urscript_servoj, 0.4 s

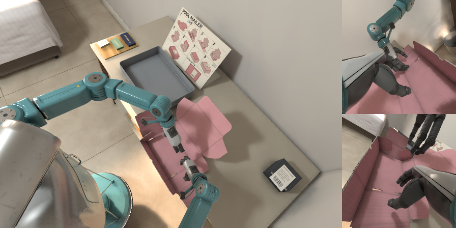R joints 44 39 -28 92 78 -77 -35, 517 -206 848, -8 11 -99, 47 88 6, 54, tips 15 12 125, 21 80 125, 4 81 126. L joints 90 8 -78 74 91 -62 -35, 531 -84 948, 14 -1 -99, 6 100 0, 64, tips 15 -7 125, 21 -86 125, 4 -86 125. Torso joints 263. Base. Camera 304 -245 1767, 34 31 -89, 79 -60 9
servoj([0.7702, 0.6733, -0.4968, 1.6001, 1.3581, -1.3425, -0.6045]) # right
rq_move(113) # right
set_thumb([0.015, 0.012, 0.125]) # right
set_index([0.021, 0.080, 0.125]) # right
set_middle([0.004, 0.081, 0.126]) # right
servoj([1.5641, 0.1444, -1.3638, 1.2839, 1.5934, -1.0815, -0.6179]) # left
rq_move(85) # left
set_thumb([0.015, -0.007, 0.125]) # left
set_index([0.021, -0.086, 0.125]) # left
set_middle([0.004, -0.086, 0.125]) # left
set_torso([0.263])
set_base([0.000, 0.000, 0.0000])

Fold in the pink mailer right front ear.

servoj([0.6095, 0.7956, -0.3486, 1.6625, 1.4486, -1.2768, -0.4258]) # right
rq_move(125) # right
set_thumb([0.015, 0.015, 0.124]) # right
set_index([0.021, 0.079, 0.125]) # right
set_middle([0.004, 0.078, 0.125]) # right
servoj([1.4301, 0.1147, -1.4061, 1.2115, 1.5234, -0.9780, -0.7053]) # left
rq_move(86) # left
set_thumb([0.015, -0.008, 0.125]) # left
set_base([0.000, 0.000, -0.0003])
